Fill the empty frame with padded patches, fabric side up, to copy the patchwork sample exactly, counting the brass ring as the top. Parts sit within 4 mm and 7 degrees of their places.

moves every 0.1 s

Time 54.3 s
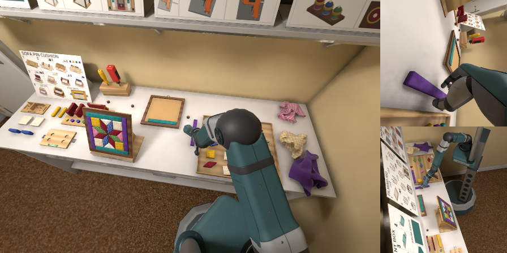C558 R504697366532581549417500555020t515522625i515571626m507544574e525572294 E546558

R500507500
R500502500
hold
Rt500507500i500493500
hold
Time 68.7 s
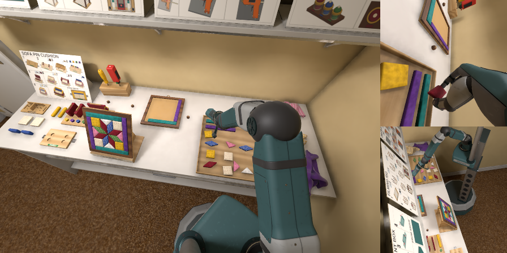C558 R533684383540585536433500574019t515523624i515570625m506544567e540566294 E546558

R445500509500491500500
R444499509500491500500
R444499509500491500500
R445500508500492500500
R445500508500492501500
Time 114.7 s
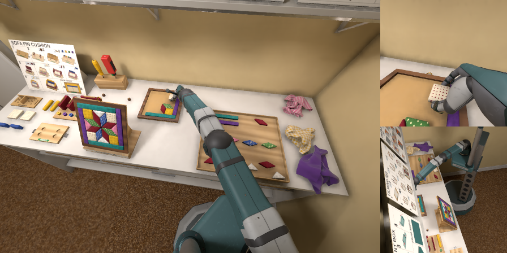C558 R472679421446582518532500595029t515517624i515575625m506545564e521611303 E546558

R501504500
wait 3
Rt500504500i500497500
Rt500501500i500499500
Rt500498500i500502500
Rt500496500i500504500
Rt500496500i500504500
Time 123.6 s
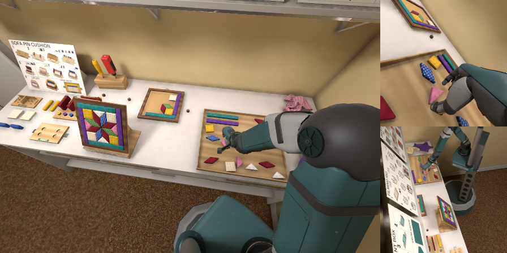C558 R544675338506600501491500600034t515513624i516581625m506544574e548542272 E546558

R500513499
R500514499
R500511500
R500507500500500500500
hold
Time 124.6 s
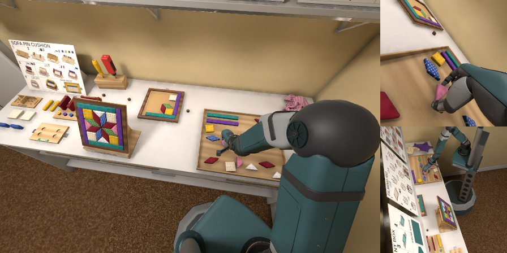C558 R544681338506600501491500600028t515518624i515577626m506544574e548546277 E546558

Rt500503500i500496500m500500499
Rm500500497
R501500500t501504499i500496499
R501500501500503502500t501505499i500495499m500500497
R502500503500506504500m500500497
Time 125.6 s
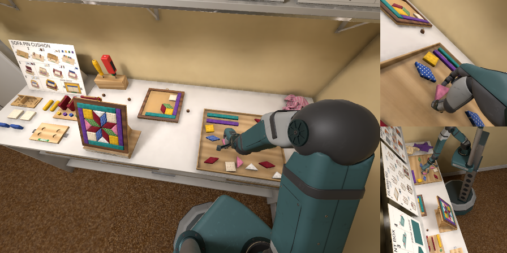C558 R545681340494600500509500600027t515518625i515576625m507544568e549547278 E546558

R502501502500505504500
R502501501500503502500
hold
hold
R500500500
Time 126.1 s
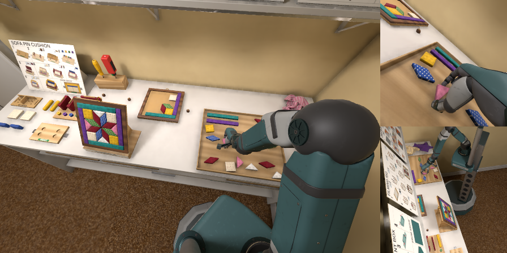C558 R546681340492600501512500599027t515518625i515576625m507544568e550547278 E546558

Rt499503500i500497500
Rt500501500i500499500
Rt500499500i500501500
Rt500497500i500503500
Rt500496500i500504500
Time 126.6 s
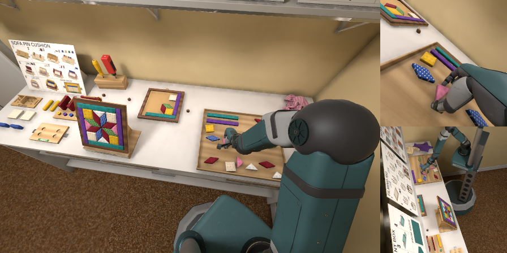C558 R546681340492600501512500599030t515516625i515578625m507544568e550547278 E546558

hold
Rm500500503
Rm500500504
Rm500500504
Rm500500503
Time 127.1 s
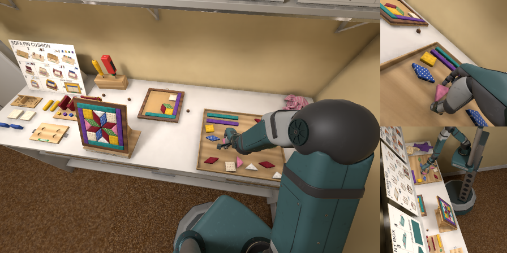C558 R546681340492600501512500599034t515513625i515580625m507544573e550547278 E546558

hold
hold
R500500500500498499500t500501500i500499500m500500501
R500500501500496497500
R500500501500494495500t500505499i500496500m500500499
R500500501500492494500t500501500i500499500m499500500
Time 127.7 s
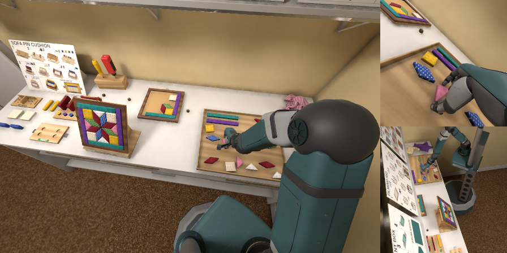C558 R546681341496600500507500600031t515515625i515579625m507544574e550547278 E546558

R500500500500490493500t500504500i500496500m500500499
R500500500500488491500t500499500i500499500m500500501
R500499501501487491500t500504500i500496500m500500499
R500500501501486490500t500501500i500499500m500500501
R499500501502486490500t500504500i500496500m500500499
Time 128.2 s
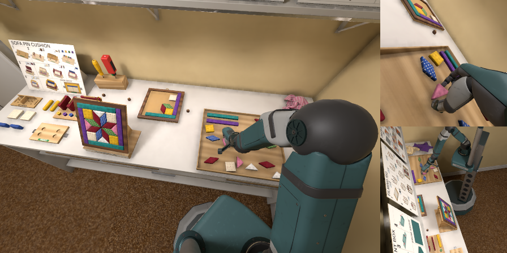C558 R547681341512599502484500599026t515518625i515575625m506544573e549547278 E546558

R499500501503486490500t500501500i500499500m500500501
R499500500503486490500
R499500500503487490500
R499501500504488491500
R499501500504488491500t500501500i500499500
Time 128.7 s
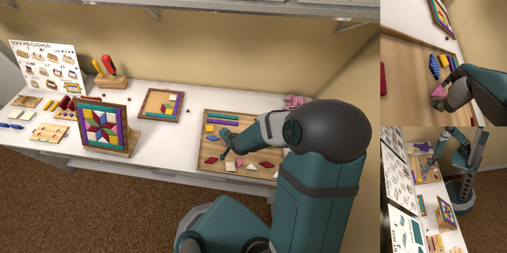C558 R547681342529595513459500591025t515519625i515574625m506543574e548548279 E546558

R499501500504489492500t500504499i501496499m500500498
R499500501504491493500t500501500i500499500m500500501
R499500501504493494500t500504500i500497500m500500499
R499500501503494495500t500501500i500499500m500500501
R500500500502496496500t500503500i500497500m500500499
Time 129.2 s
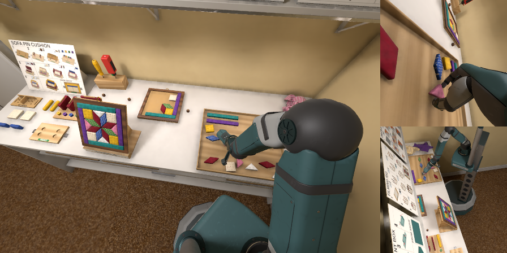C558 R547681343538589525445500584019t516523624i515571625m506543573e547549280 E546558

R500500500502497497500t500499500i500501500m500500501
Rt500503500i500497500m500500499
Rt500499500i499500500m500500501
hold
Rt500504500i500496500
hold
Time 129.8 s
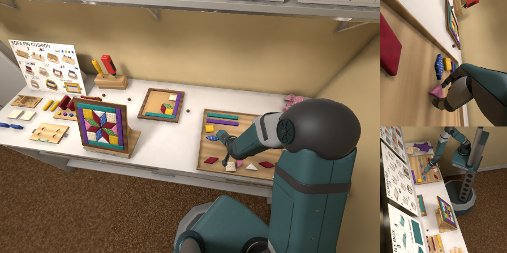C558 R547681343539588527443500582019t516523624i515570625m506543574e546549280 E546558

Ri500495500
Rt499504500i500498500
Ri500497499m500500499
Rt500503499m500500497
Rt501504499i501495499
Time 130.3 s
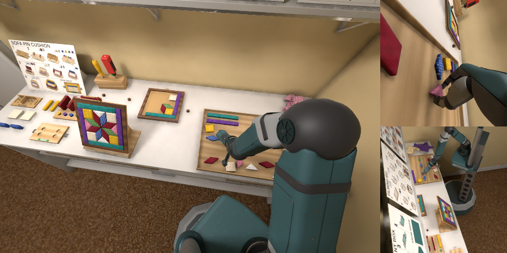C558 R547681343539588527443500582012t515528625i515567625m506543573e546549280 E546558

Rm500500497
Rm500500497
hold
hold
R500493500
R499485500
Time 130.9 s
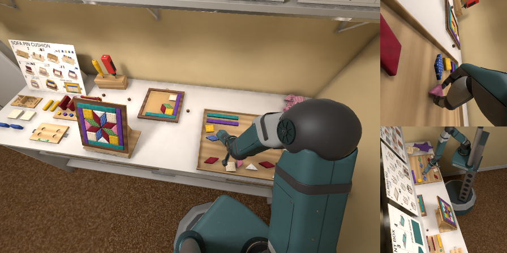C558 R547680343539588527443500582012t516528624i516566625m506543569e547548279 E546558

R497478502500499500500
R493475506500498500500
R483477514500496500500
R472482523500494500500
R465489529501492499500
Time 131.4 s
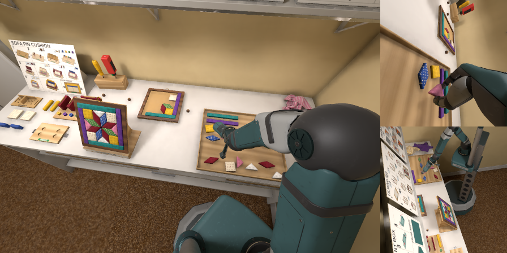C558 R539668349538588530438500579012t516528624i516566625m506543569e544542272 E546558

R461495531501492499500
R459498532501492500500
R458499532501493500500
R458500532501493500500
R458500532501493500500
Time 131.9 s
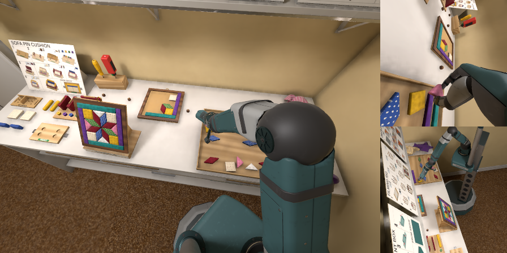C558 R518667367534587536427500569012t516528624i516566625m506543569e536549279 E546558

R458499532501494500500
R458499532501494500500
R459500532501494500500
R459500532501495500500
R459500532501495500500
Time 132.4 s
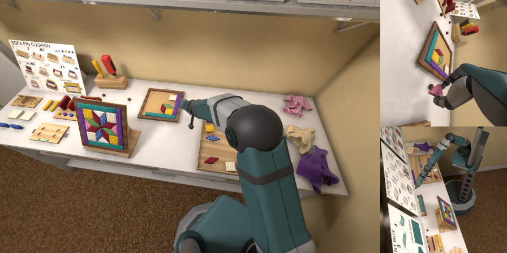C558 R497667386531586540420500561012t516528624i516566625m506543569e527561287 E546558

R459500531501495500500
R461501529501495500500
R465503527501496500500
R470506523501497500500
R475509519502497500500
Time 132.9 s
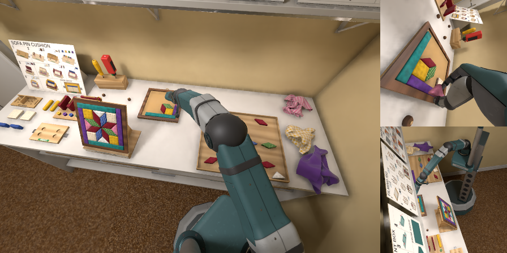C558 R477668402528586543416501554012t516528624i516566625m506543569e519579295 E546558

R482513514
R487515509501499501500
R493514505
R497511502
R499506500
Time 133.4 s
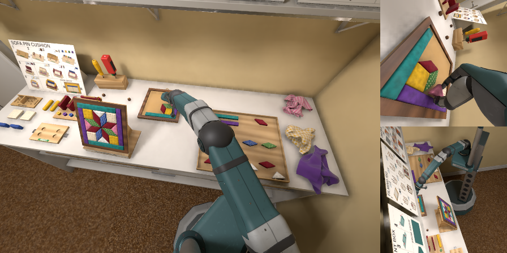C558 R471675407527586544415500553012t516528624i516566625m506543569e516591298 E546558

hold
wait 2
R501500500
hold
R501501499
Rt502505499i500496499m500501499
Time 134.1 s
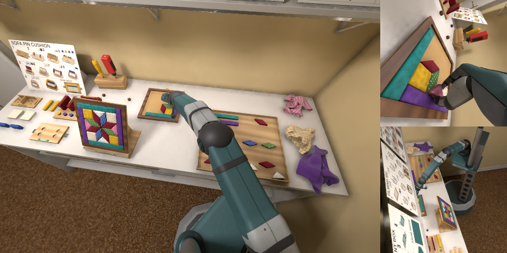C558 R471676406527585544415500553012t516528624i516566625m506543569e516591298 E546558

hold
hold
Rt500502500i500498500
Rt499500500i501500500m500499501
Rt499498500i500502500
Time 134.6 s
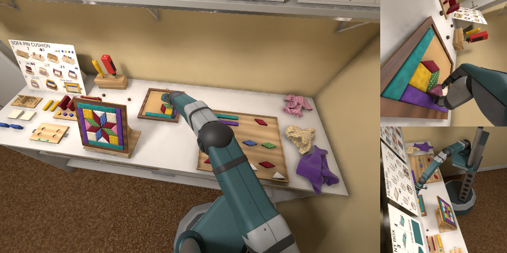C558 R471676406527585544415500553013t517527625i516567625m507544569e516591298 E546558

Rt499496500i500503500
hold
R500499500m500500501
Rm500500502
Rm500500502
Ri500501500m500500502
Rm500500502
Rt499500500m500500502
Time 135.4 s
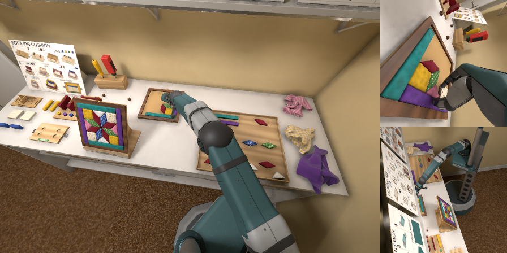C558 R471676406527585544415500553019t516523625i515571626m507543572e516591298 E546558

Rm500500502
hold
R501497499t500492500i500507500
R502490499m500501501
R505485495498502501500
R511482489496504502500
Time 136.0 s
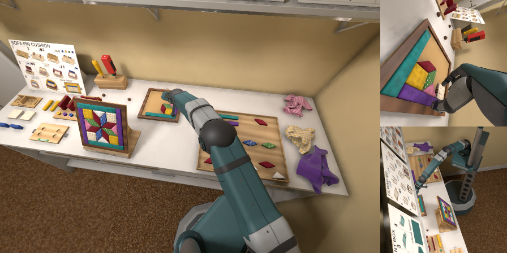C558 R473672404527586542416500554030t515516625i515578626m507544574e516587297 E546558

R518484482495506503500
R524488476493509505500
R528493472492512506500
R531496471492513507500
R531498470492514507500
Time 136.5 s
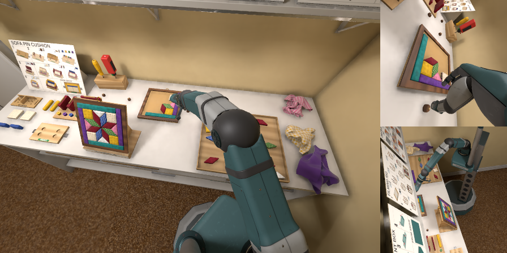C558 R485667391525593528427499568030t515516625i515578626m507544574e522569291 E546558

R531499471492514507500
R530499472492515507500
R529500473493515507500
R529500473494515507500
R528500474495515508500
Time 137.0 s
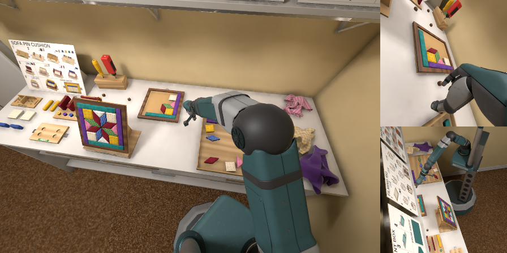C558 R501667374515598510450499587030t515516625i515578626m507544574e530556284 E546558

R527500475495515507500
R525500476495514507500
R523500479497512506500
R521500482498511506500
R517500485498510505500
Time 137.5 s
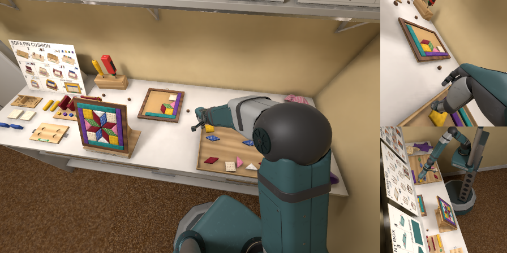C558 R513667362503600502473499596030t515516625i515578626m507544574e535548278 E546558

R514501487498508504500
R510501491498506503500
R505500496
R502500499
hold
hold
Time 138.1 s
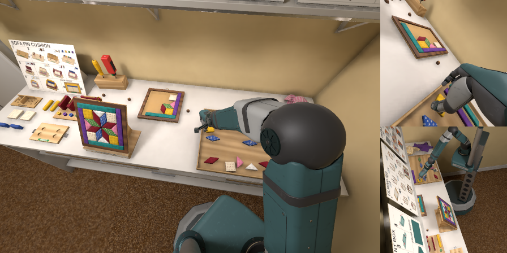C558 R516667358500600500480500598030t515516625i515578626m507544574e537547276 E546558

R500497500
R500492500e500493498
R500484500e500485499
R500477500e500479499
R500473500e501476497
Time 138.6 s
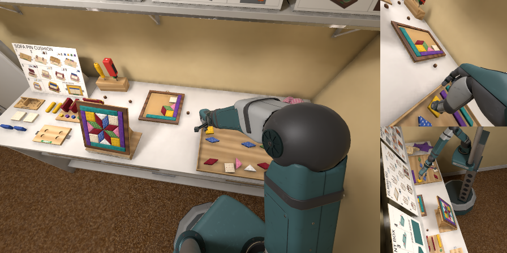C558 R516665358500600500479500598030t515516625i515578626m507544574e538547275 E546558

R500475500e501477498
R501479500e500479500
R501481500e500480501
R500480500e500480500
R500483500e499482502
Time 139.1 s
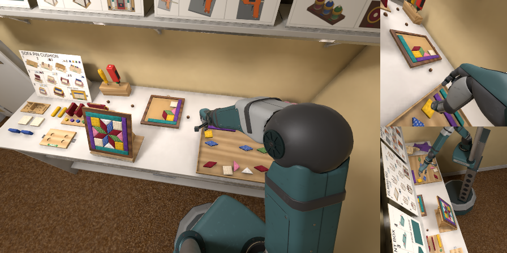C558 R516665358500600500479500598030t515516625i515578626m507544574e538546275 E546558

R500490500e499487504
hold
hold
hold
hold
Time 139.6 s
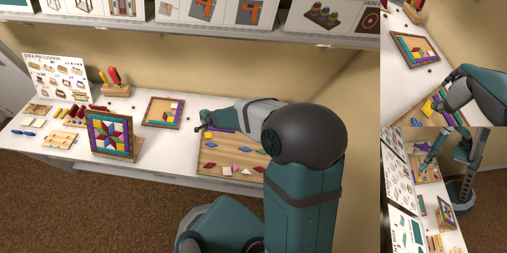C558 R516667358500600500479500598030t515516625i515578626m507544574e537546276 E546558

hold
B500500497
B500500490
B500500480
R501500500 B500500469
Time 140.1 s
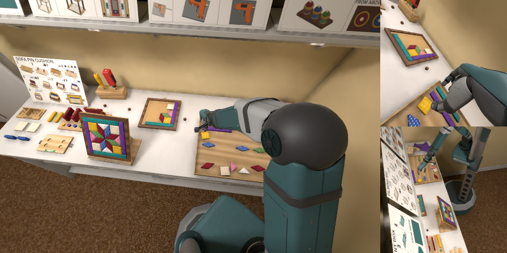C558 R516667358500600500479500598030t515516625i515578626m507544574e537546276 E546558

B500500460
R501500500 B500500451
B500500443
B500500436
R501499500 B500500431
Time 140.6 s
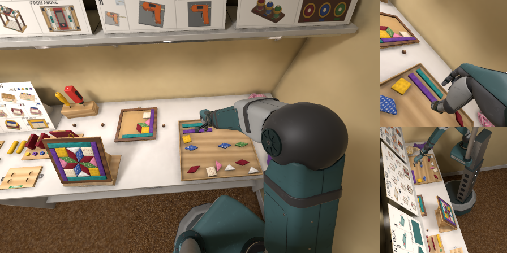C558 R516667358500600500480500598030t515516625i515578626m507544574e536546276 E546558

B500500427
B500500423
R501500499 B500500420
B501500420
B501500421
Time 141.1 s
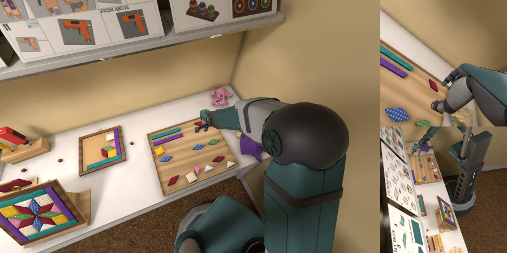C558 R517667358500600500480500598030t515516625i515578626m507544574e536546276 E546558

B500500423
B500500426
B500500430
B500500436
R500500500 B500500443
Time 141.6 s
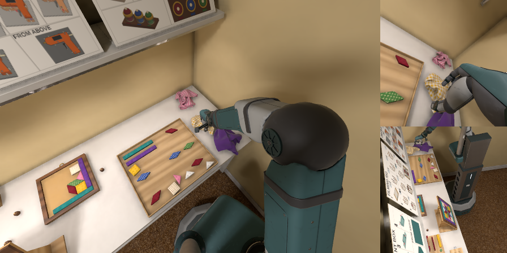C558 R516667358500600500480500598030t515516625i515578626m507544574e536546276 E546558

B500500450
B500500460
R500500500 B500500469
B500500478
B500500489
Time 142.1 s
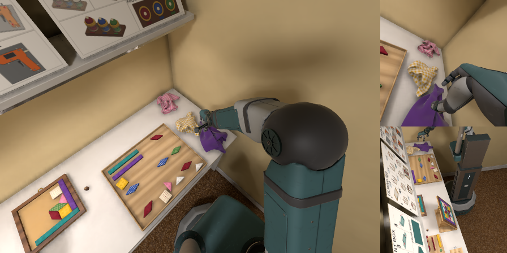C558 R516667358500600500480500598030t515516625i515578626m507544574e537546276 E546558

R499499500 B497500497
B487500500
B472500501
R499499498 B459500502
B449500502
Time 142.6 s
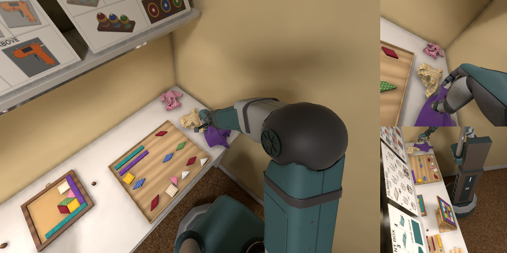C558 R516667358500600500479500598030t515516625i515578626m507544574e537546276 E546558

B443500502
B441500501
B443500501
B449500501
B458500501
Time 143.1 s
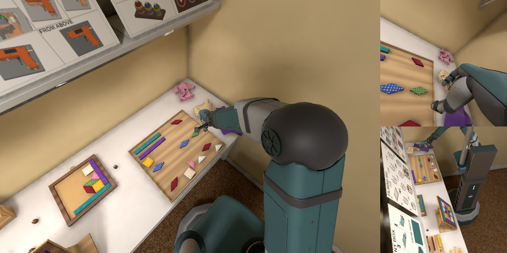C558 R516667359500600500479500598030t515516625i515578626m507544574e540546278 E546558

B471500500
B486500500
B497500503
B501500509
B500500518
